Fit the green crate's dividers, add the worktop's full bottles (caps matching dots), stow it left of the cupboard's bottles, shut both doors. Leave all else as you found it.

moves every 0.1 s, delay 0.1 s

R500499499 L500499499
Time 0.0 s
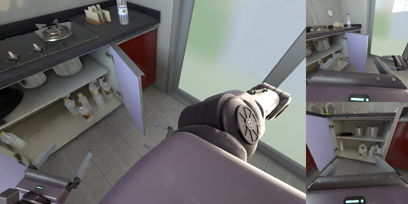C549 R496656331412515544543489590110e586580319 L436609293518515597597513480110e454624161 E443549

R500498499 L500498499
R500495499e500496500 L501496499e500496500
R501492499e500493499 L501492499e501492499
R501488499e500489499 L500488498e501488500
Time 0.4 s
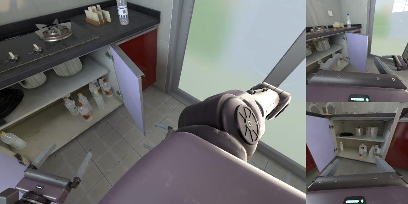C549 R497656330412515544543489590110e586580319 L437608293518515597597513480110e454624161 E443549

R500485499e500486500 L500485499e500485500
R500482499e500483500 L500482499e500482500
R500478500e500480501 L500479499e499480500
R500475499e500477502 L500475499e498480501
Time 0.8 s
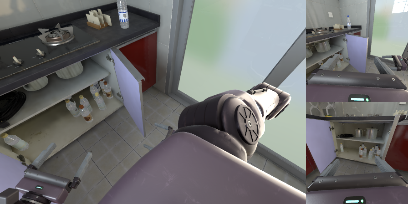C549 R497656331412515544543489590110e586580319 L436608293518515597597513480110e453624162 E443549

R500475499e500477502 L500475499e498480501
R500477499e500479501 L500477499e499480500
R500478499e500479501 L501478499e500480500
R500479499e500480500 L501479499e500480500
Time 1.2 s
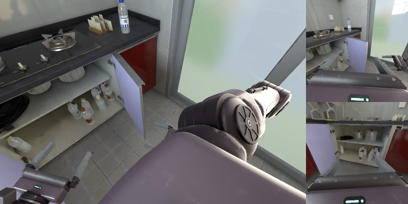C549 R496654330412515544543489590110e586579320 L436607293518515597597513480110e453624162 E443549

R500479499e500480500 L500480499e500480500
R501481499e500481499 L500481498e501480499
R501480499e500481499 L500480498e501480500
R500478499e500480500 L500478499e500480500
